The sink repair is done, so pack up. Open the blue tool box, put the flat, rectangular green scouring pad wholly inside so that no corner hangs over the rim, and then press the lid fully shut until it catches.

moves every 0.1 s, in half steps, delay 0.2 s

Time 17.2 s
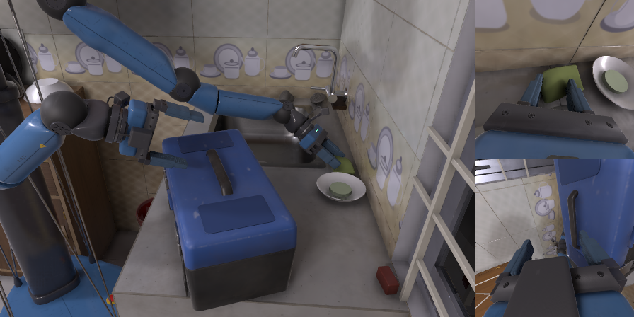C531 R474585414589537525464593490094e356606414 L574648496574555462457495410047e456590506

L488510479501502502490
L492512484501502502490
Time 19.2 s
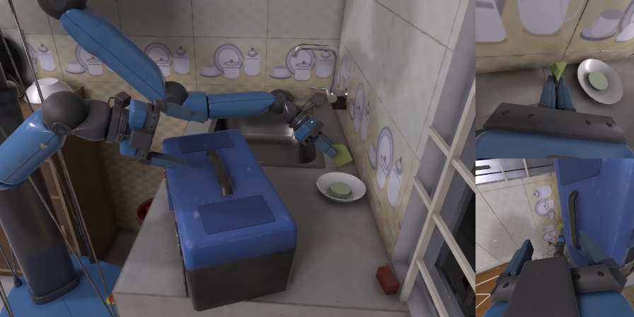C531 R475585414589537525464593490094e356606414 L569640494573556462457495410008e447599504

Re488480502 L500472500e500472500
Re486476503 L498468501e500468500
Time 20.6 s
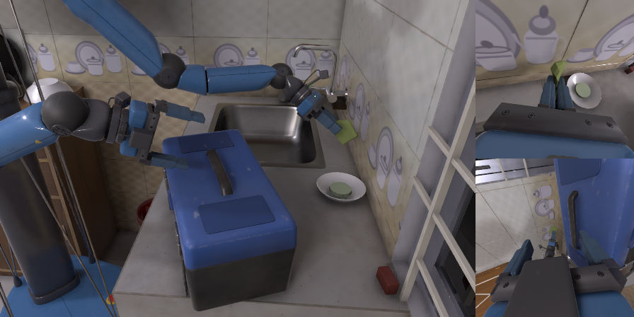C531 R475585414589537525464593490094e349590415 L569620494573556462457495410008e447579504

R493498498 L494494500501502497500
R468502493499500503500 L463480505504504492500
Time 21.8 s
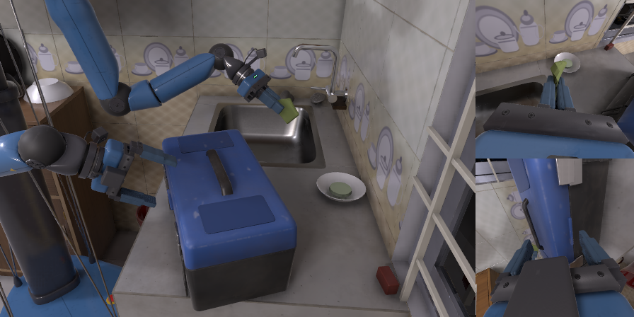C531 R458607410584549524453587486094e334596417 L527605498576554463451509413008e409598500

L389488498507502512500
L388494496505500515500
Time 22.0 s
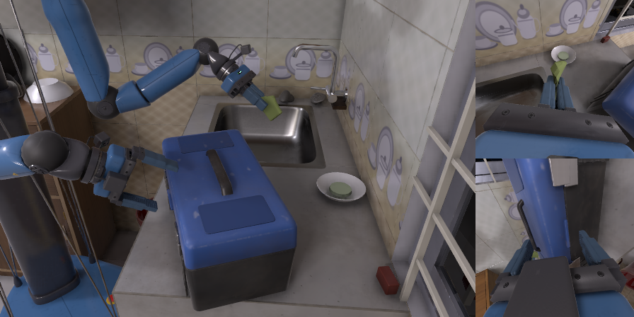C531 R459610411583550524452587486094e334596417 L515603498574557464450511414008e401600498

L392500494506500517500
L428502496504500511500
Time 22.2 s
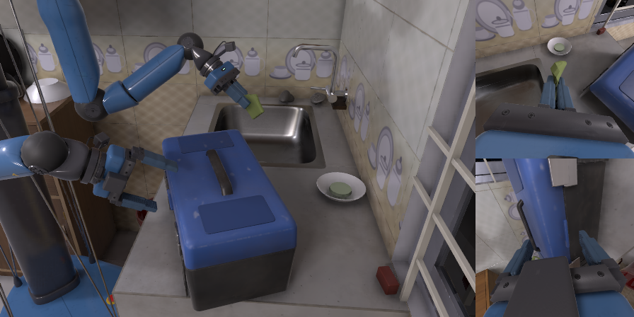C531 R458610411583550524452587486094e334596417 L500601498571562466449511415008e393600496

L471500498
hold
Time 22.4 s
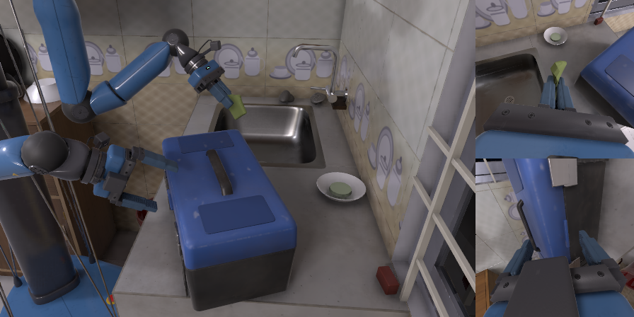C531 R459610411583550524452587486094e334596417 L489601497567567467449510415008e385600494

L503500501501502502500
hold
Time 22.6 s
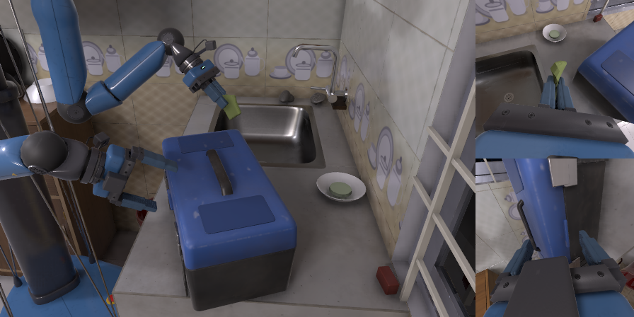C531 R458610410583550524452587486094e334596417 L487601497567567468449510415008e382600493

L500500500
hold
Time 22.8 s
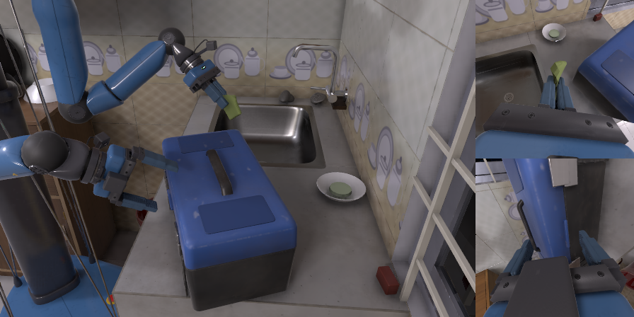C531 R459610411583550524452587486094e334596417 L488601497566568467448510415008e383600493

hold
hold
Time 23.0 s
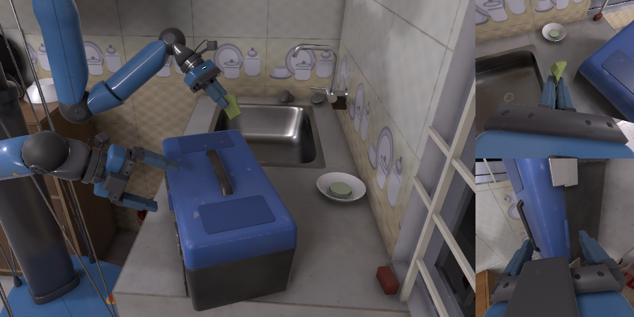C531 R459610411583550524452587486094e334596417 L488601497566568467448510415008e383600493

R498498501 L500498500
hold
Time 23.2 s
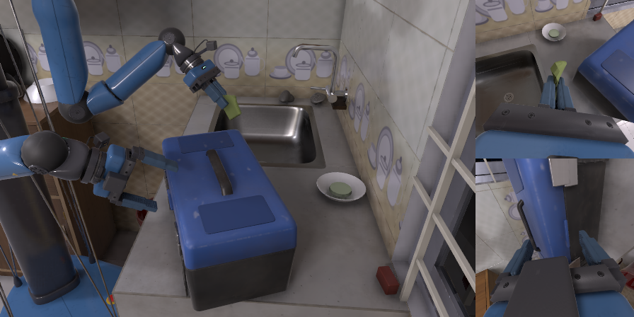C531 R459610410583550524452587486094e334596417 L487601497566568467448510415008e383600493

hold
R512510504502500493500 L498500501
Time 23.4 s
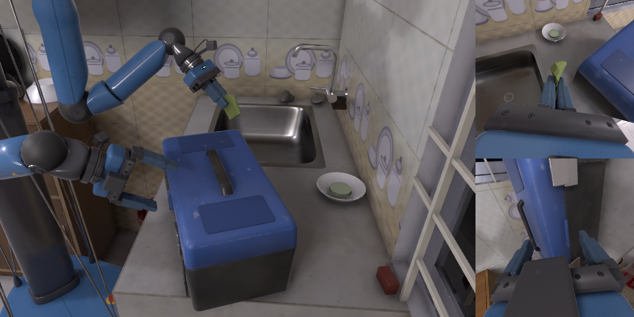C531 R458610411583550524452587486094e334596417 L488601497566568467448510415008e383600493

R524520508505500485500
R526522508505500483500
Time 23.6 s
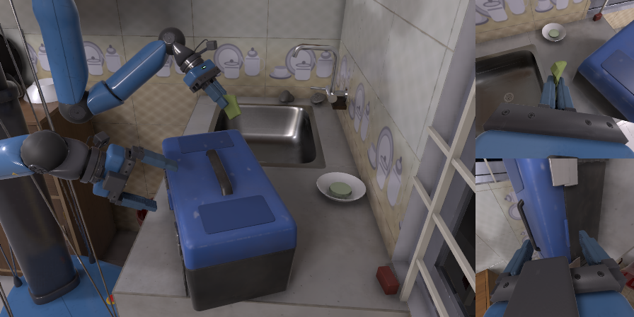C531 R459610411584549524453587486094e334596417 L488601497566568467448510415008e383600493

R521518505505500483500
R512512504
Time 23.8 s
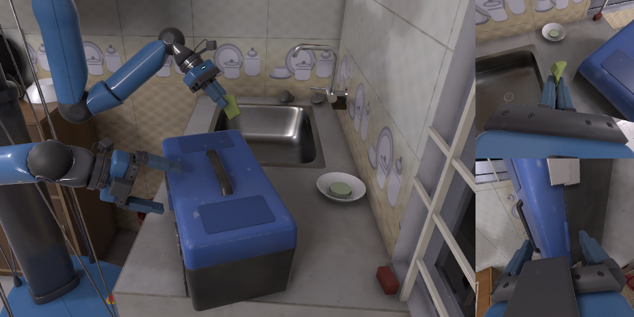C531 R462613412587543525458590488094e334596417 L487601497566568467448510415008e383600493

R507492502
R510420505499500503500
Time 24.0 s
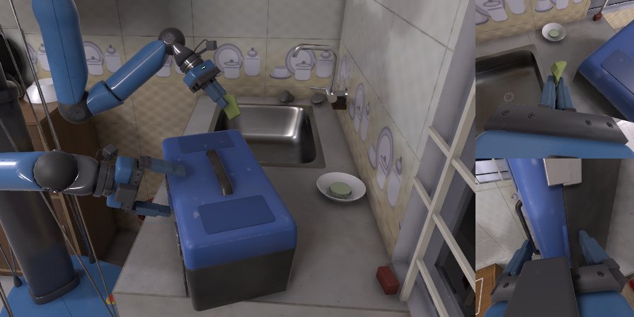C531 R464615412589538525463592489094e334596417 L487601497566568467448510415008e383600493

R512368504498500507500
R506442500496500512500
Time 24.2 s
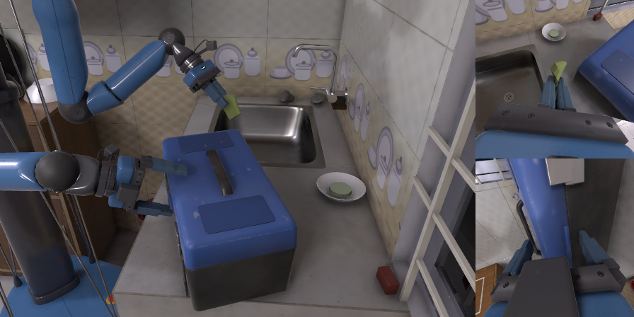C531 R465612413589538526463592489094e335596417 L487601497566568467448510415008e383600493

R495550498495500515500
R498570501497500514500
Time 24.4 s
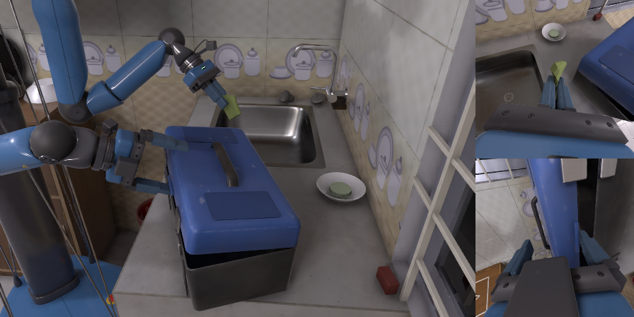C531 R466600413588540525461592489094e338595417 L487601497566568467448510415008e383600493

R507530502497500510500
R507508502
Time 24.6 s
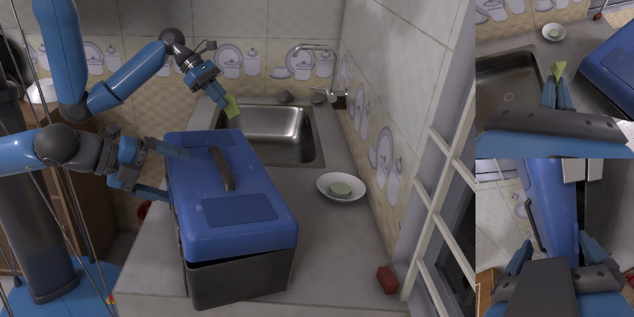C531 R465605413585546524456589487094e339594417 L487601497566568467448510415008e383600493

hold
hold
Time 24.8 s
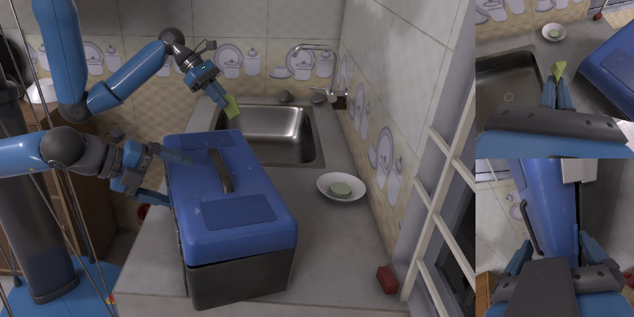C531 R466609413583550524452587486094e340594417 L487601497566568467448510415008e383600493

hold
R505466502499500504500
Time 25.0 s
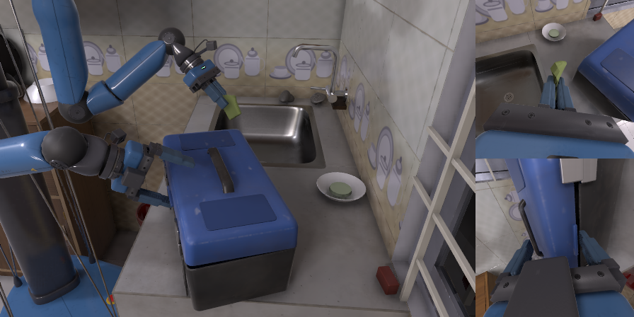C531 R467609413583550524452587486094e341594417 L487601497566568467448510415008e383600493

R514432503498500507500
R526410508496500508500
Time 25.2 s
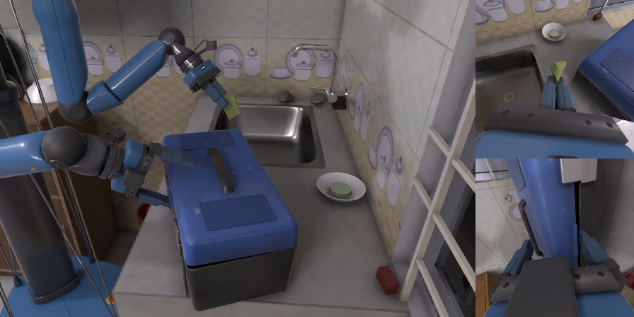C531 R466609413583551524451586486094e341594417 L487601497566568467448510415008e383600493

R536408511496500508500
R545408513498500507500
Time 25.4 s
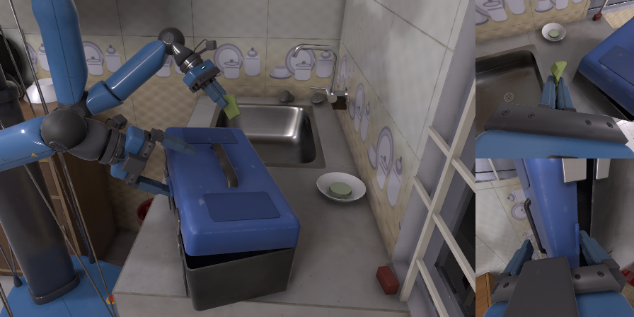C531 R468600413581554523449584485094e344592416 L487601497566568467448510415008e383600493

R553416517498500507464
R560436519498500507500
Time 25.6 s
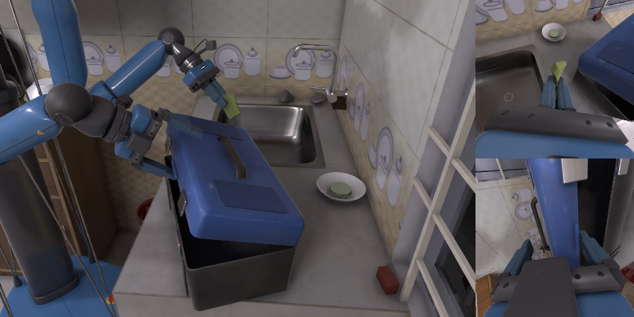C531 R472590414579556522446583484094e351589416 L487601497566568467448510415008e383600493

R564460519498500505500 L496500495501502502500
R581470524498500505500 L477502466506510511500
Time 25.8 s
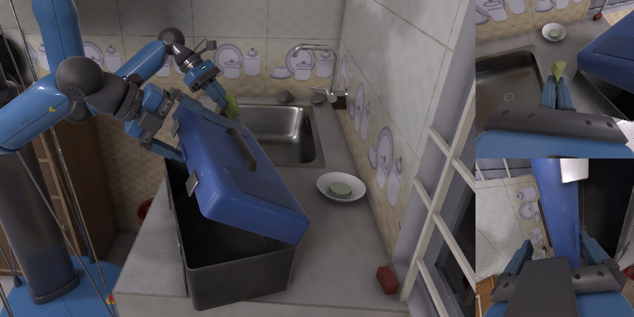C531 R478582416578559522443581484094e359584415 L487601497566568467448510415008e383600493

R595472527498500507500 L457504435511518519500
R595478527497500510500 L453506423512522521500
